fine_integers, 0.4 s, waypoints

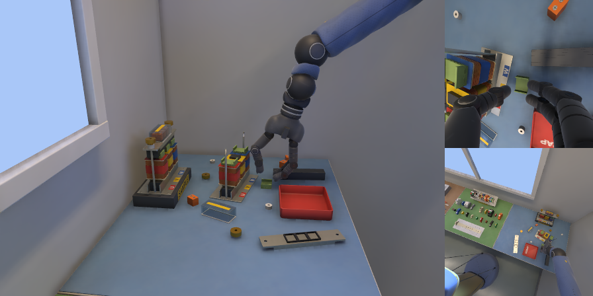R 635 -659 904, 30 2 -96, -95 -7 -30, 30, tips 0 -27 176, 15 26 178, -15 25 178. Base. Camera 562 316 1322, 20 -92 -34, -98 -21 -1
63501,-65865,90430,-21280,19833,-3040,2973,0,-2692,17628,1517,2565,17810,-1517,2498,17773,0,0,0

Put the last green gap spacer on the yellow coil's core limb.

63614,-65850,90456,-20410,20839,-2696,4864,0,-3892,17628,1517,3765,17810,-1517,3798,17773,-1,-1,-2
